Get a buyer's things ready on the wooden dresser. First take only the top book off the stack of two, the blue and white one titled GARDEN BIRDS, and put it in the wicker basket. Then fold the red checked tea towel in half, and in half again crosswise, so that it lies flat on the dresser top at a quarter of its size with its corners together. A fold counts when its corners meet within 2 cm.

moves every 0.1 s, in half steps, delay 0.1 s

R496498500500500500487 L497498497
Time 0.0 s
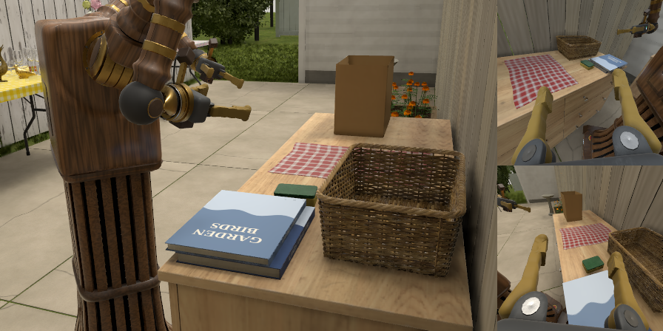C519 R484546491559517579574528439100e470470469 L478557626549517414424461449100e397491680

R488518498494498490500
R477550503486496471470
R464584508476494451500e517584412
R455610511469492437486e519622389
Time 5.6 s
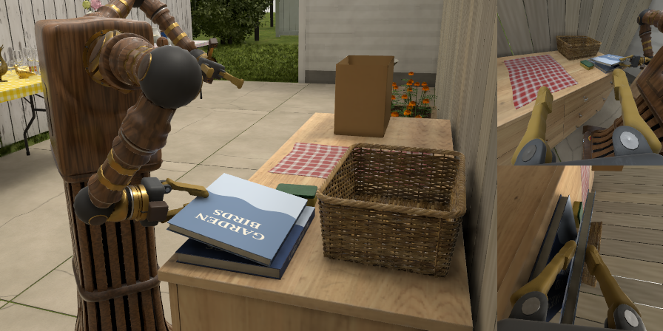C519 R472591481582523552533406490015e465519434 L478557626549517414424461449100e397491680

R531422486519502542500
R535424486517500543500
R539428485517500543500
R545432482517500543500
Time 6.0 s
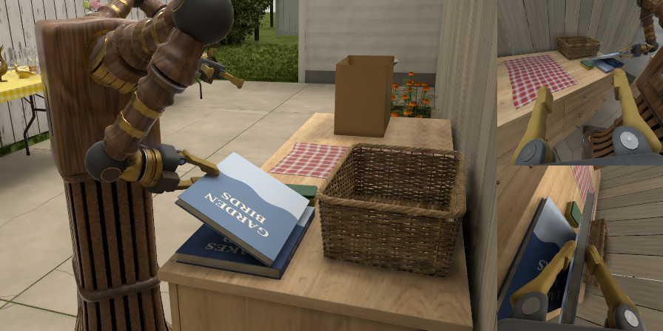C519 R478579478575538554555419481015e476497449 L478557626549517414424461449100e397491680

R548436481517502543500
R554438479517502543500
R558442477517502543500
R561446474517500543500e530448635
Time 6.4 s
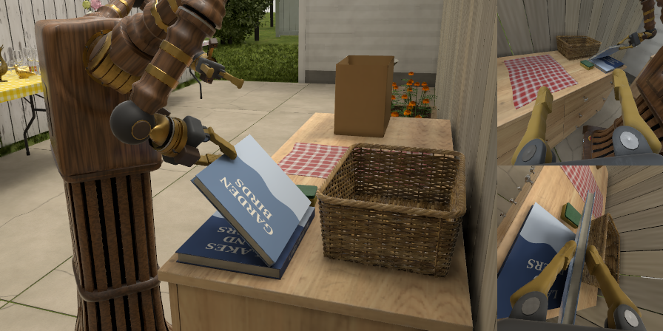C519 R487569475563551559574438474015e482481470 L478557626549517414424461449100e397491680

R563448475517500543500e526468621
R563448475516500541500e520478604
R560432476515502539500e494462584
R549412478511502534500e479454571
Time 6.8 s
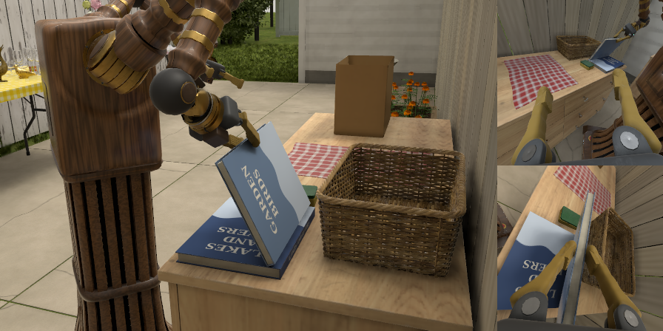C519 R498561472549559564587462469015e484476485 L479557626549517414424461449100e397491680

R532398483508502525500e456438556
R517402489505500513500e454444548
R507430495e466464533
R500460496502500499500e488484524
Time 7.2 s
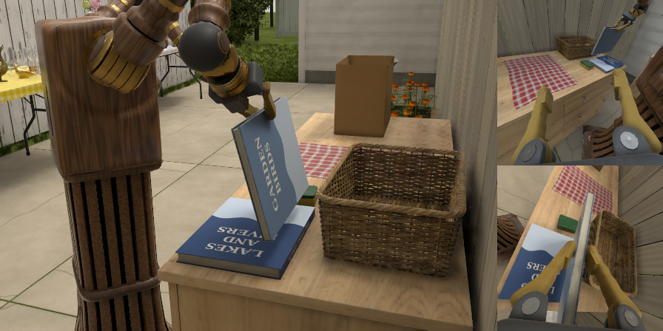C519 R502546470541562566591474468015e477467491 L478557626549517414424461449100e397491680

hold
hold
hold
hold
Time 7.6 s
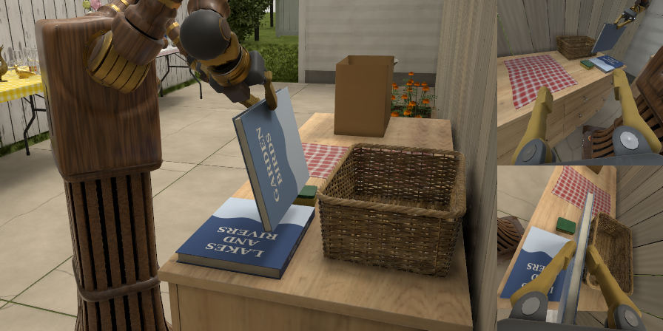C519 R503544470541562567591474467015e476466491 L479557626549517414424461449100e397491680

hold
R499464496
R505430496
R520396496e468470549
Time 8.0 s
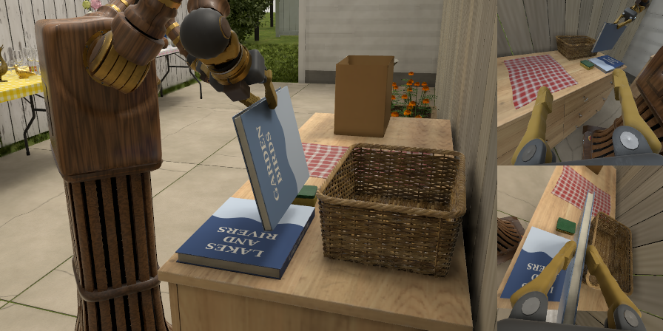C519 R503540469541562567591475467015e474464492 L479557626549518414424461449100e397491680

R541388501e463470547
R577412504499502496500e486488540
R607444509e519510531
R629474516501504497500e546530525
